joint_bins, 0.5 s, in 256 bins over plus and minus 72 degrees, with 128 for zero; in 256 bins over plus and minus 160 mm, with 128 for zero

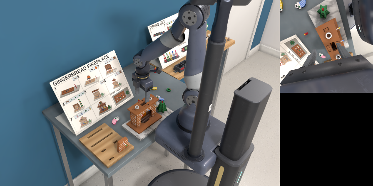R joints -16 15 120 0 44 -66, 328 80 163, 0 0 -100, -99 14 0, 69. Torso joints 593. Base. Camera -425 840 1060, 55 -54 -63, -70 -71 0

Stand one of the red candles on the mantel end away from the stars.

146 147 110 127 127 147 64 128 128 128 128
